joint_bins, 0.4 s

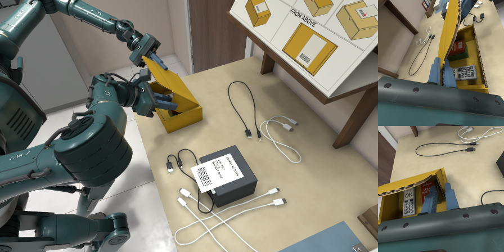R joints 113 28 -115 122 46 -76 108, 511 -81 114, 80 -2 -60, -3 -100 -2, 18. L joints 111 47 -126 98 6 24 41, 546 82 126, 32 -87 -38, -75 2 -67, 6. Torso joints 266. Base. Camera 371 -609 624, 22 62 -75, 91 -42 -8

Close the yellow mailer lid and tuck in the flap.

138 132 141 142 151 118 124 41 128 128 128 128 128 128 128 1 128 128 128 128
